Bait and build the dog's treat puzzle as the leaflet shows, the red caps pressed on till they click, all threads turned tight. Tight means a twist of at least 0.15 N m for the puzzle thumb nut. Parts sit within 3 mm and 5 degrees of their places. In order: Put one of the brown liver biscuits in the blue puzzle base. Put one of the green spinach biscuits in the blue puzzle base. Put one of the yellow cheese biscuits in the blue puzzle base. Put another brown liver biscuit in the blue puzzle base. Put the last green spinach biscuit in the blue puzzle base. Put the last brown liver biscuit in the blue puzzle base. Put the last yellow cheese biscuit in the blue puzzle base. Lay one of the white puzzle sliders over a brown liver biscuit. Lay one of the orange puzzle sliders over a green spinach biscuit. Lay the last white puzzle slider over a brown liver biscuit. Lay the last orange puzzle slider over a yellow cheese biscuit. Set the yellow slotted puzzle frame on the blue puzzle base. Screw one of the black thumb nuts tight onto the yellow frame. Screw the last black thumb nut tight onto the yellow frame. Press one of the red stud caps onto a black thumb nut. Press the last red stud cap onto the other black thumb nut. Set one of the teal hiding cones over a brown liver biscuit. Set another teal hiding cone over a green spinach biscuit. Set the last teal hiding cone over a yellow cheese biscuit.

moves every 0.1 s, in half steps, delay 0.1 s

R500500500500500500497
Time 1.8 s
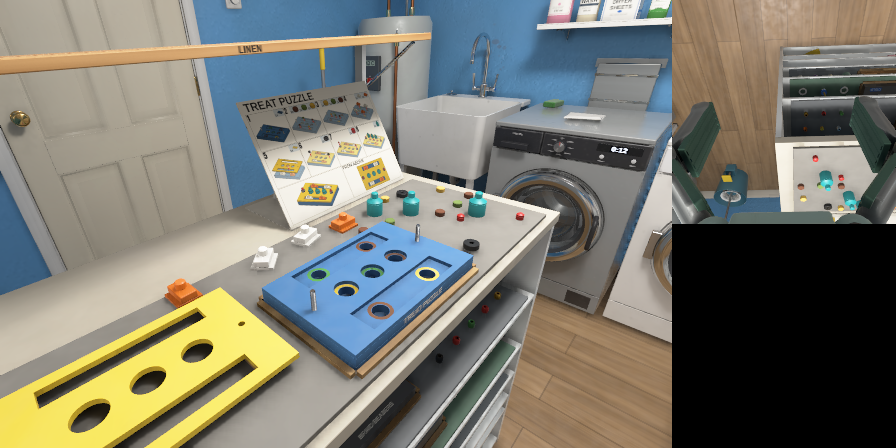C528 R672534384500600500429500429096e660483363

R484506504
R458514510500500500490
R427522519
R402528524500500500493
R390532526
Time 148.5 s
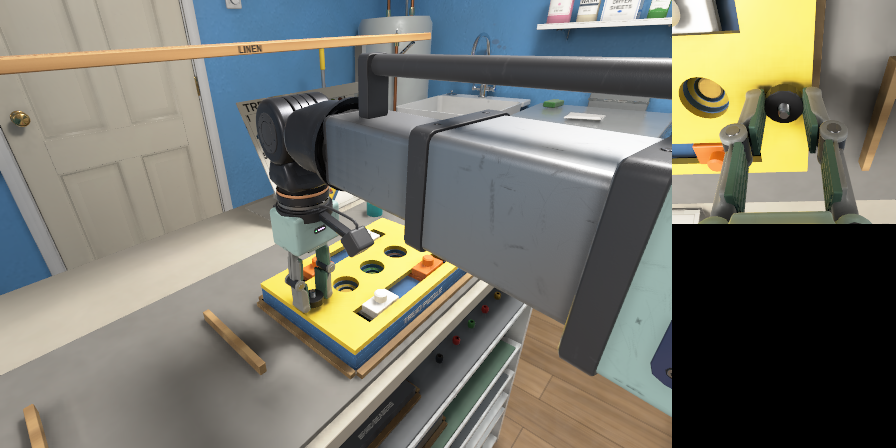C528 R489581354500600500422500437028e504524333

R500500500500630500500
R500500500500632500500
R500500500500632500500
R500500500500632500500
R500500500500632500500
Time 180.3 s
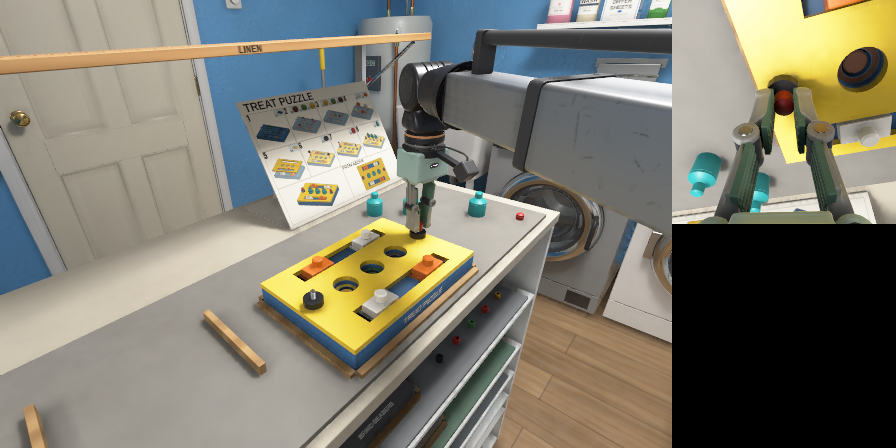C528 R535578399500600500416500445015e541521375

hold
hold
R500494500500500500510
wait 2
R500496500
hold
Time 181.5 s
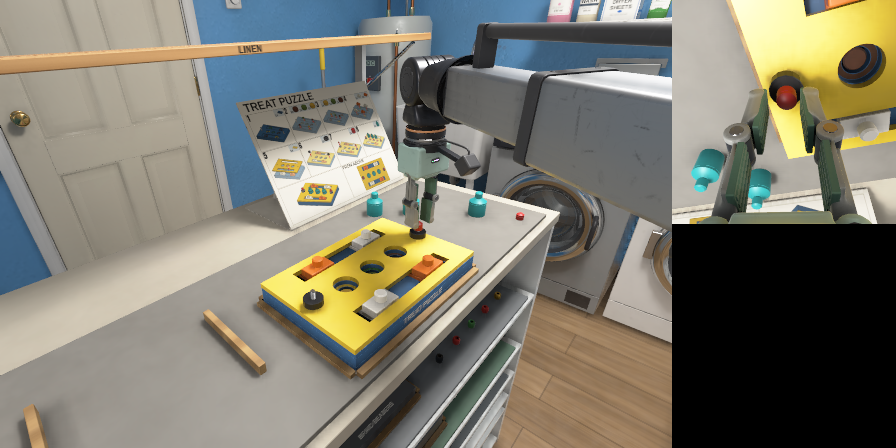C528 R536574399500600500416500445025e542518375

R595488547500496500506
R606504552500496500500
R607514554502496499503
R607520554502496499500
R609524553500496500500
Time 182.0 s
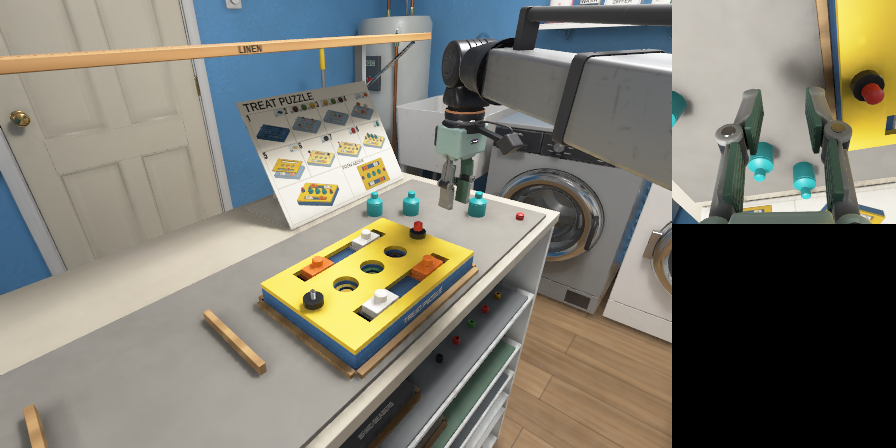C528 R555571409500600500418500443034e559516385

R609524553500496500500
R607526554500496500500
R607526554501496497500
R604528551501496497500
R597526548
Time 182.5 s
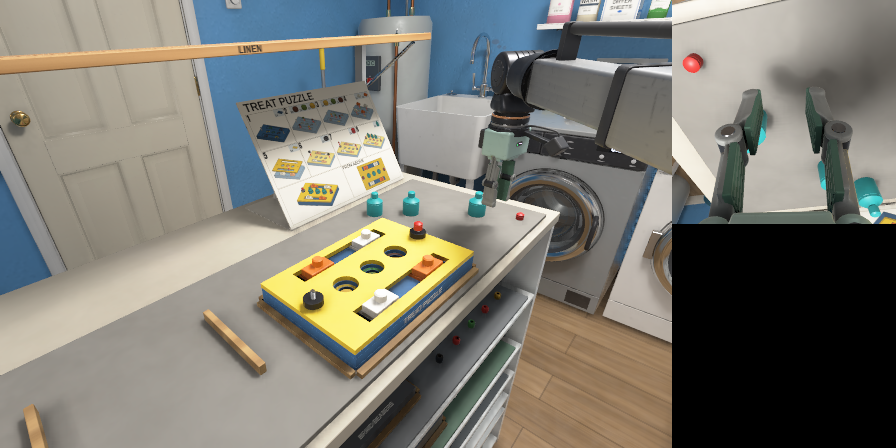C528 R580577422499600500420499441034e580521397

R583528541500496500500
R563528532
R541524520
R520514508
hold
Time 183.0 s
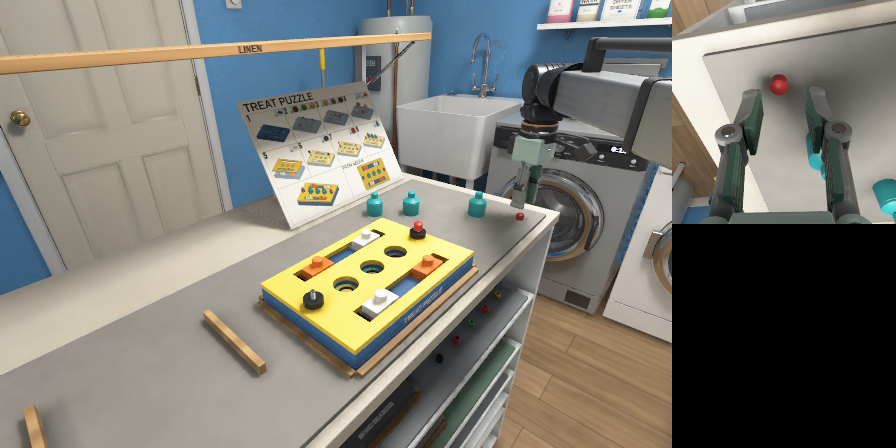C528 R598584431500600500421500439034e596527406

hold
hold
R495514503
R493530504
R494538505
R497534504
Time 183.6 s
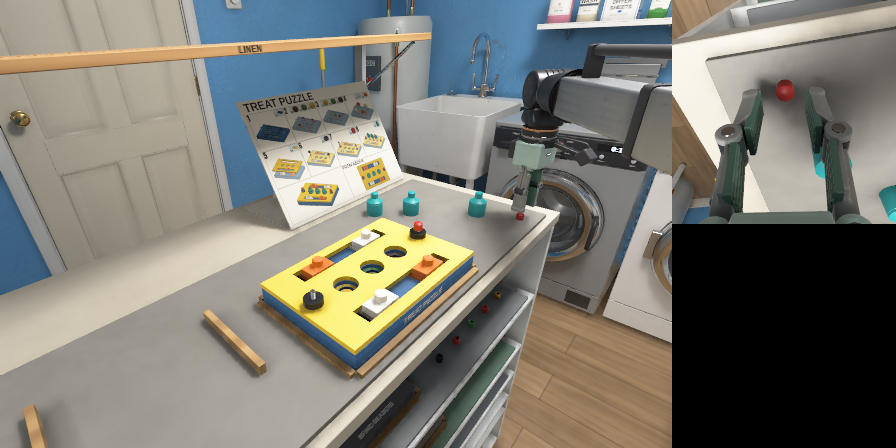C528 R598586431500600500421500439034e596529406

R500522500
R500512500
hold
R500502500
R500502500500500500466
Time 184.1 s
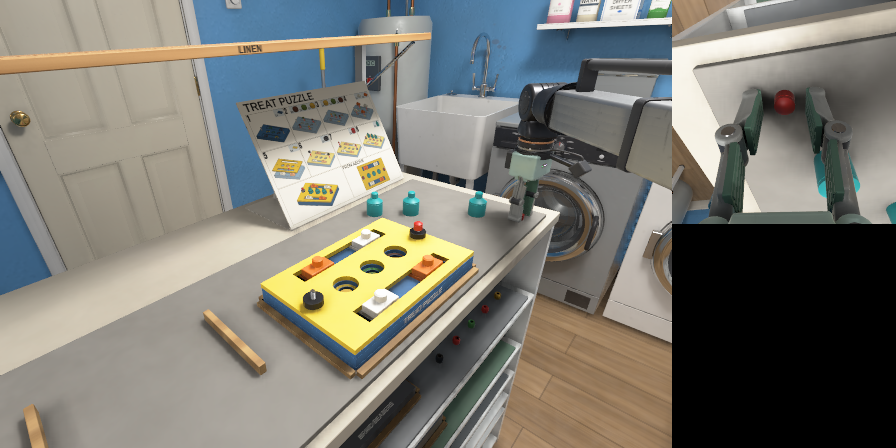C528 R598591432500600500421500439034e596533407

hold
R500500500
hold
hold
hold
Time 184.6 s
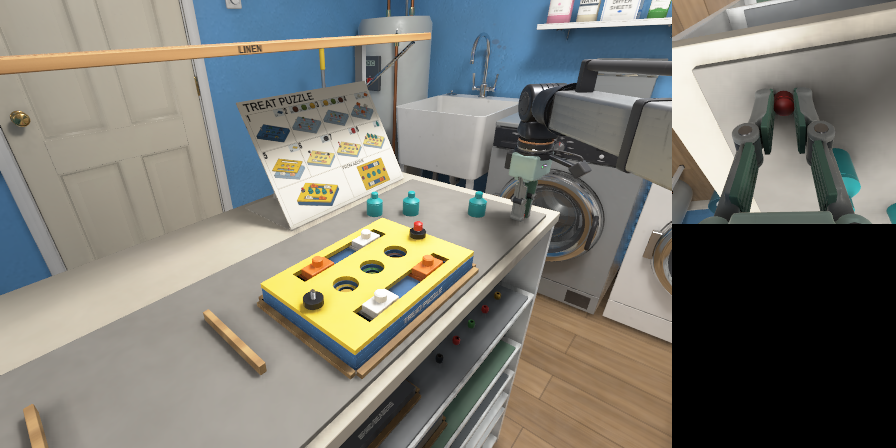C528 R597592432500600500421500439015e595533407

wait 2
R487478491
R472458480500498500500
R445450460
R422458442500496500500
R404470432
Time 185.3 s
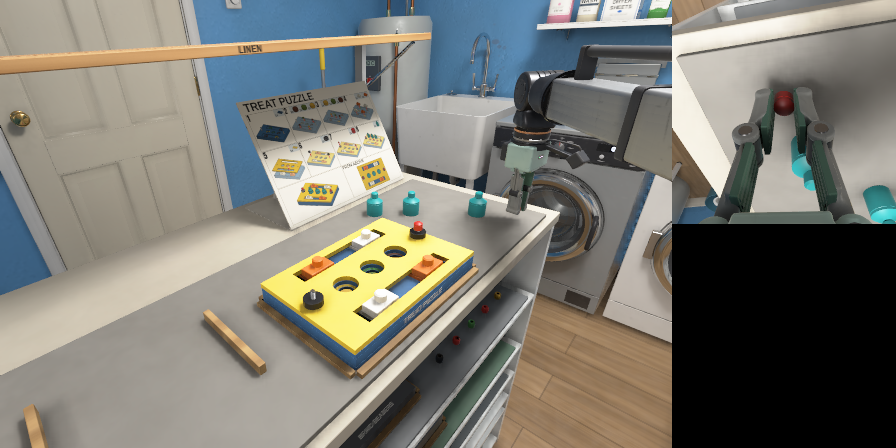C528 R591585427500600500422500438015e591528403

R399476427500496500500
R399482427
R399486427500496500500
R399490427
R397490428498496501500
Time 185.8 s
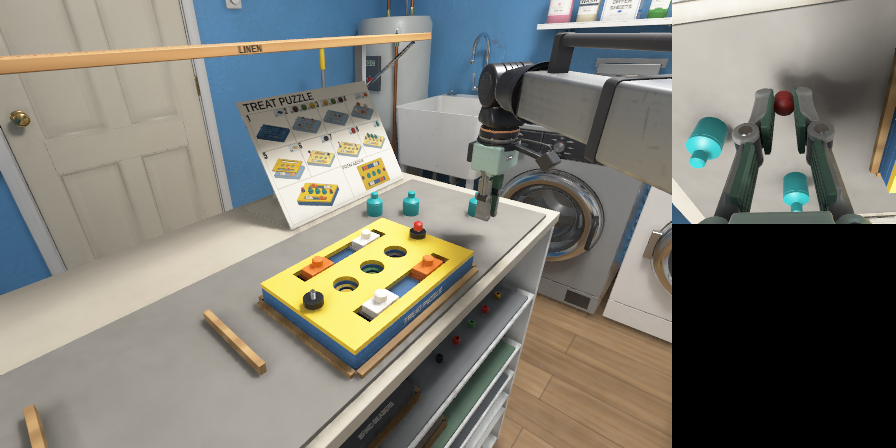C528 R568580410501600500423501436015e571523387

R397490428
R397490428499496503500
R398492425
R398492425500496500500
R396490426500496500500
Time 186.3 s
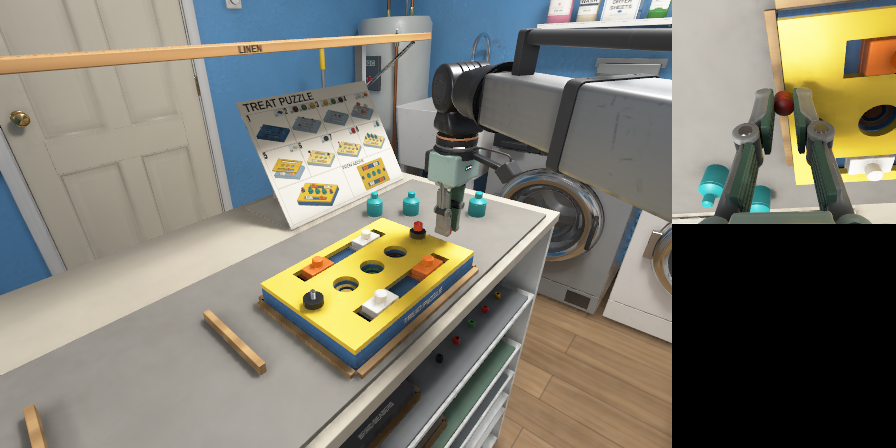C528 R542578392500600500425500434015e548521367

R397490428
R399490427
R399492427498496501500
R396492426
R396492426498496501500
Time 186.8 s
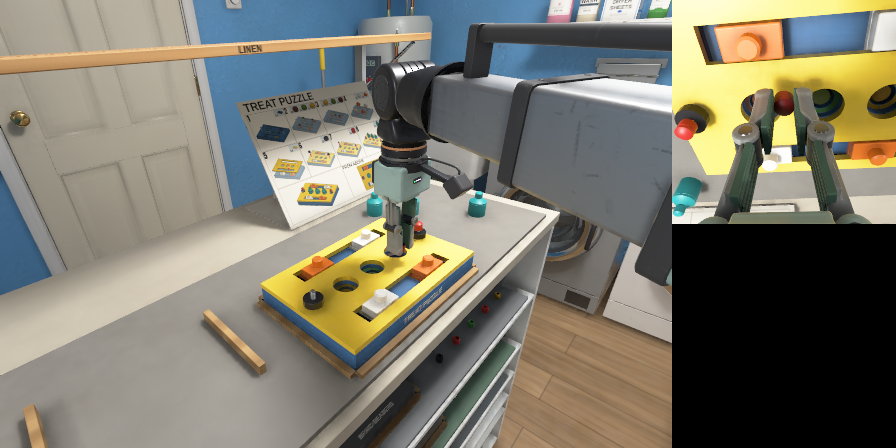C528 R521576376501600500427501432015e532520354

R399490427501496502500
R400490429
R406492433
R414494440498498501500
R433494451
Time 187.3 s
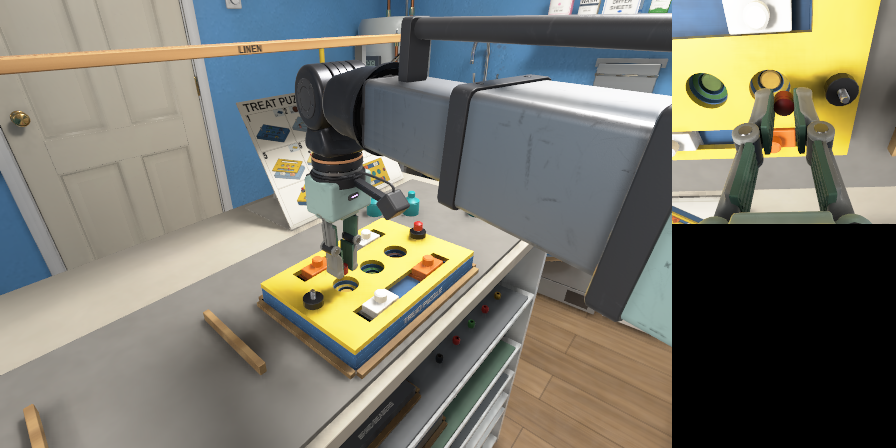C528 R498574360500600501428501430015e513518339

R451494464498498501500
R471496478
hold
hold
hold
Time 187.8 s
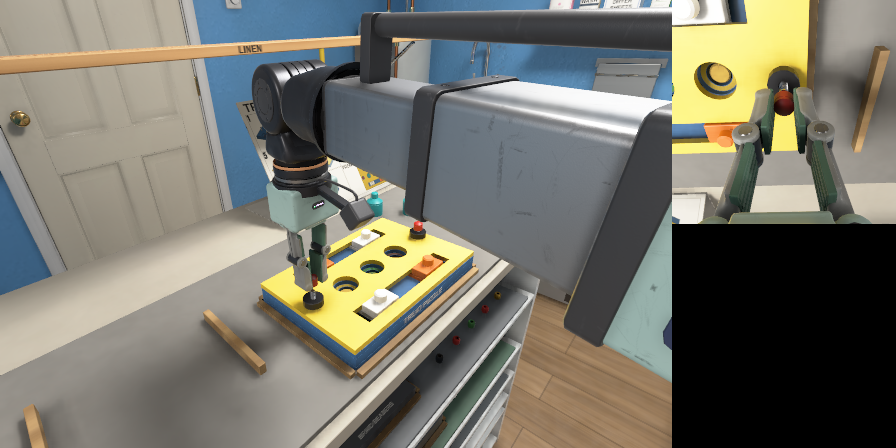C528 R490573354500600500429500430015e504517333

R501506502
R501514502
R501520502
R501522502
R500522500
R500520500
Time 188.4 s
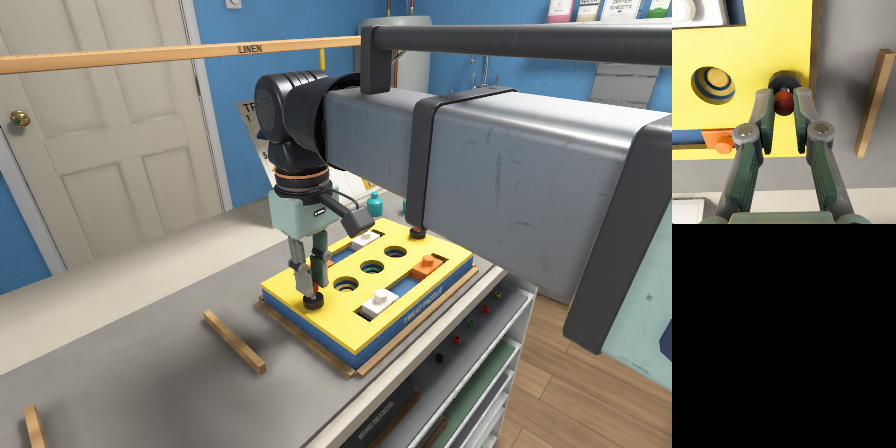C528 R490576354500600500429500430015e504520334

R500518500
R500516500
R501516502
R501514502
R501506502
R501496502
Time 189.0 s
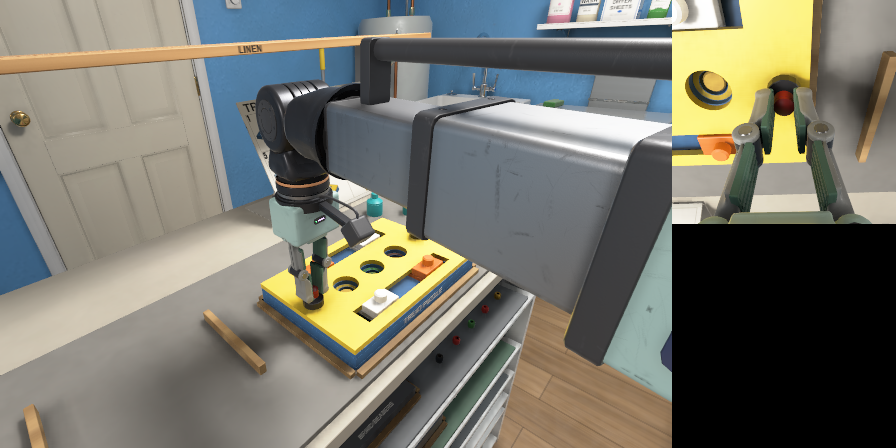C528 R490578354500600500429500430015e504521334

hold
R503494501
hold
hold
R501494502502500499510
hold
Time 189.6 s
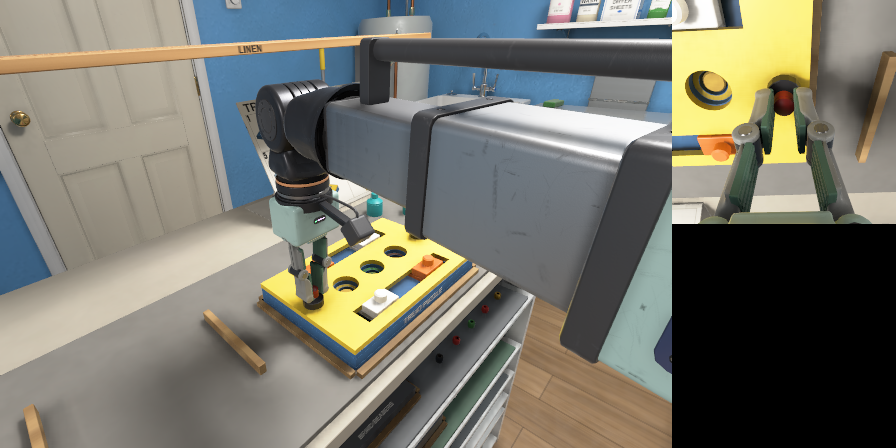C528 R490578354500600500429500430015e504521333

hold
hold
R502488504
R505464511
R513452536
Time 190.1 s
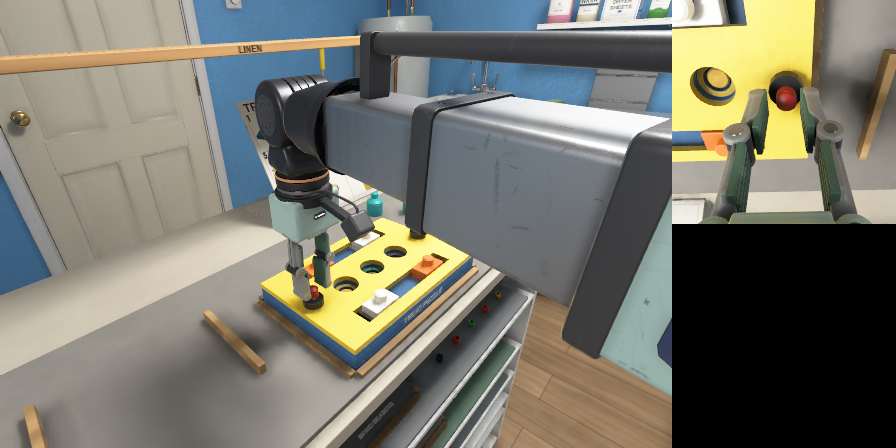C528 R490576354500600500429500430025e504520334

R523458569
R533472598500498500504
R538486613
R540494616500500500506
R540500616
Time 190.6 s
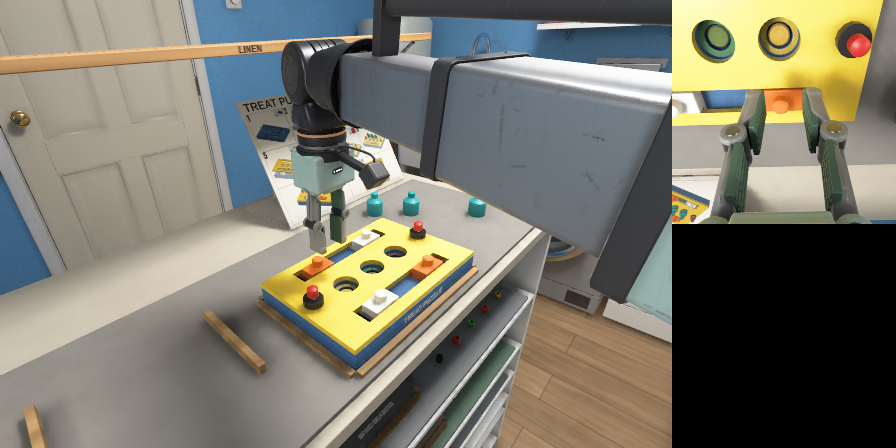C528 R496568373500600500430500429031e508513348

R540504616
R540506616
R540506616
R540508616
R540508616500500500503
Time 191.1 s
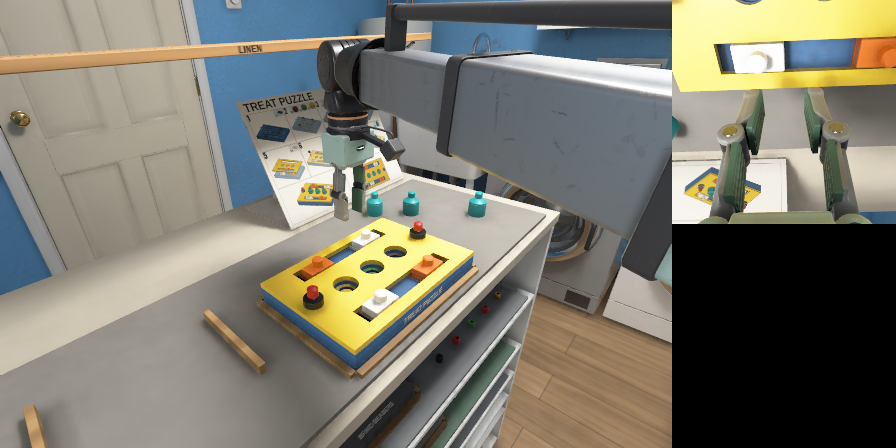C528 R506569403500600500429500429032e516514380

R540508616
R540506616
R542506616
R540508612
R537510607
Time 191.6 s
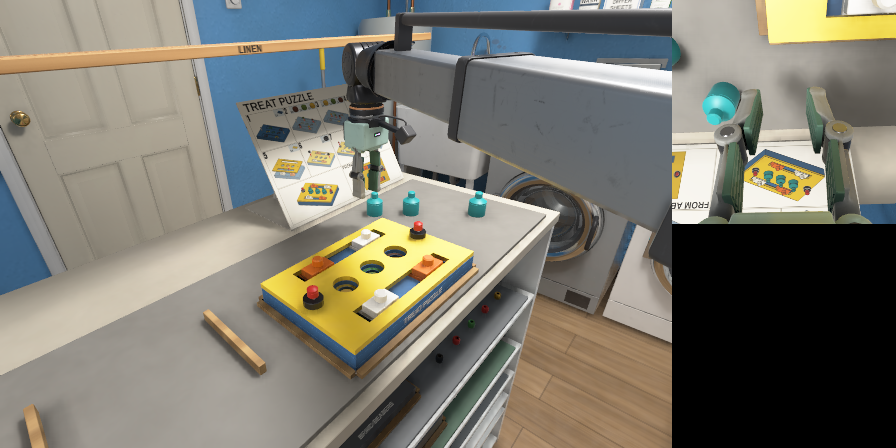C528 R514571427500600499429499429034e521515401

R529514590
R524518571
R516518546
hold
R504504507
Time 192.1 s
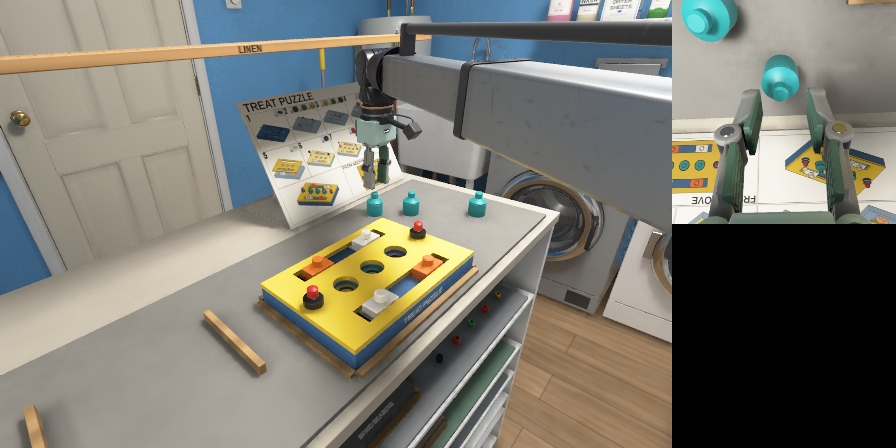C528 R520574444500600500429499429035e527518419

hold
hold
R496516504
R493530508
R493538508
R497532504
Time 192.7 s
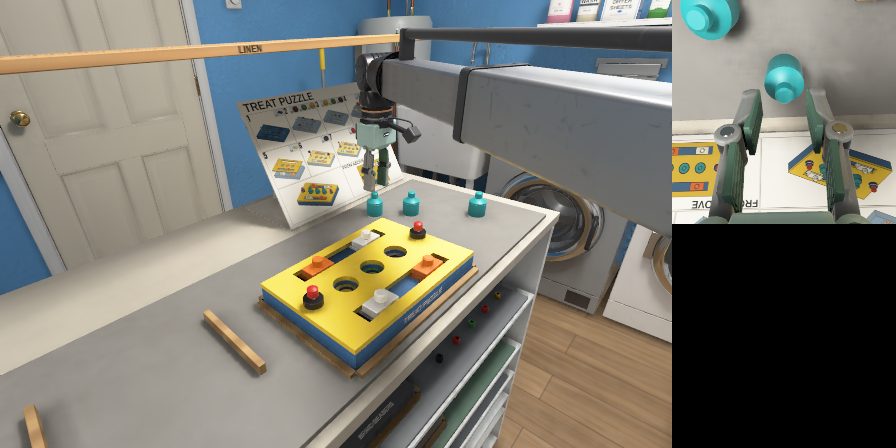C528 R520578445500600500429500429034e526522421

R500522500
R500514500
hold
hold
R500500500500500500466
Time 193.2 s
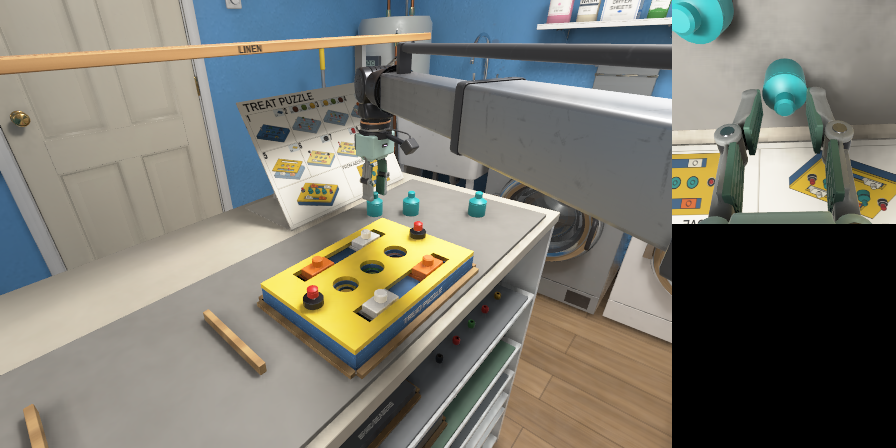C528 R519582445500600500429500429035e526525421

hold
hold
hold
hold
hold
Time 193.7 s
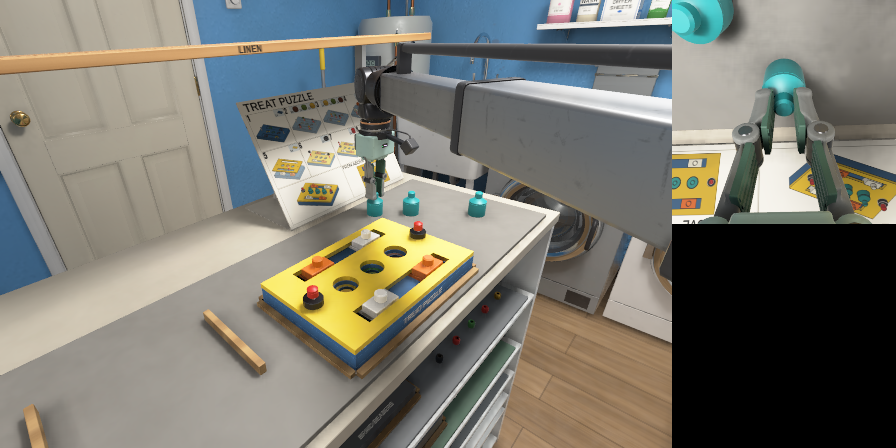C528 R519582445500600500429500429015e526525421

hold
hold
R500474491
R501450479
R503436447
R505440420
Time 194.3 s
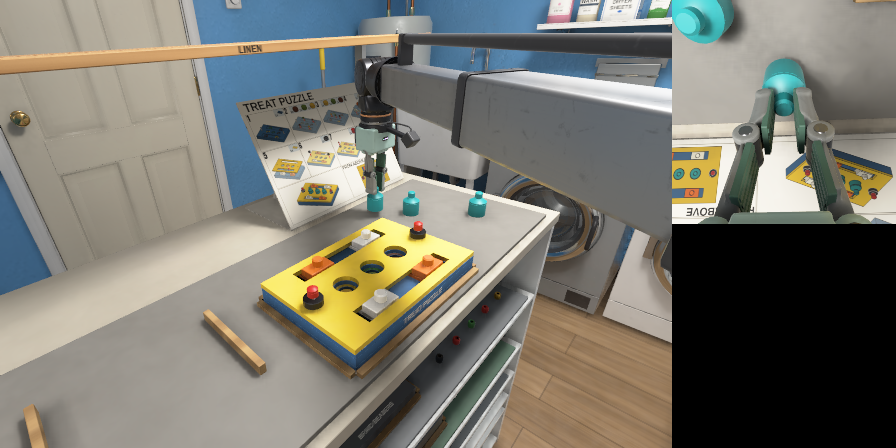C528 R520576443500600500429500429014e526521420

R506456394
R507470383
R507482378
R508488377
R509494379
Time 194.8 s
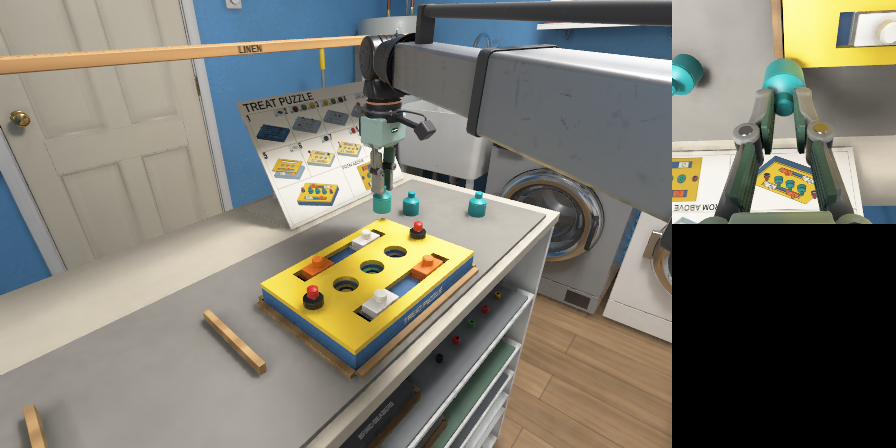C528 R521568415500600500429500429014e529512391

R508496380
R506498390
R505502402
R505508424
R504512445
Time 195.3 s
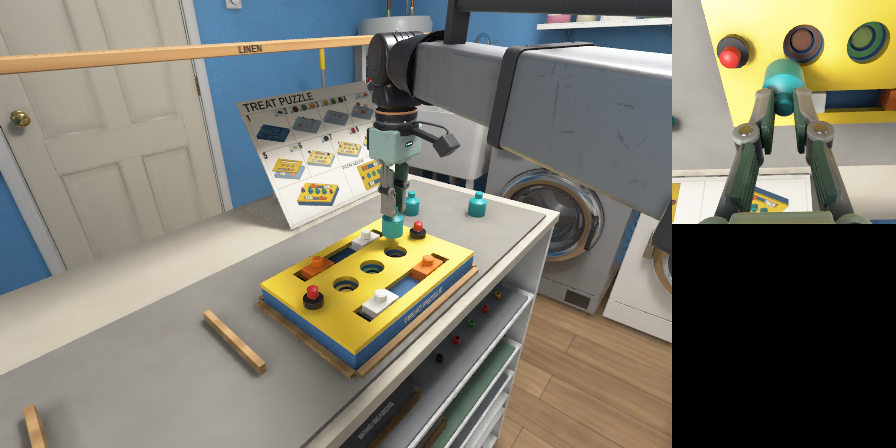C528 R523568393500600500429500429014e531512371

R502510468
hold
hold
hold
R501506502
R499514503
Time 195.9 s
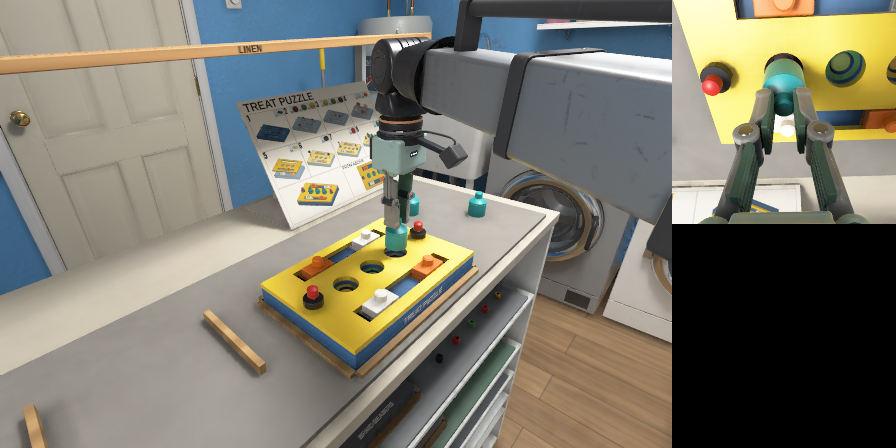C528 R523569387500600500429500429014e532514364

R498522501
R500526500
R500526500
R500522500
R500514500
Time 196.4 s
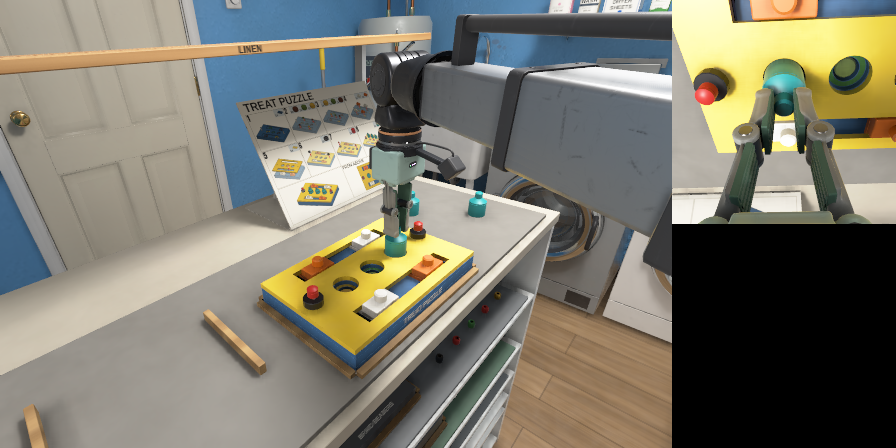C528 R523574388500600500429500429014e531519364

R500508500500500500510
hold
hold
hold
hold
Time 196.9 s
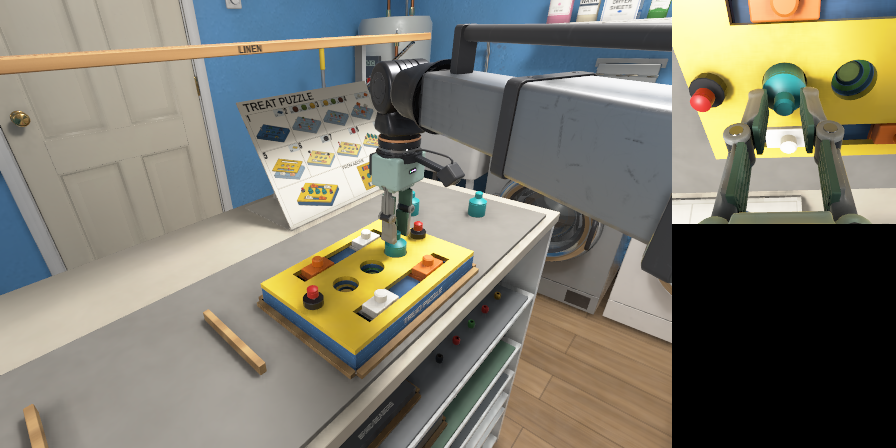C528 R523576388500600500429500429025e531520364

hold
R502476504
R505452515500500500504
R517448547
R527462581500500500507
R535484606
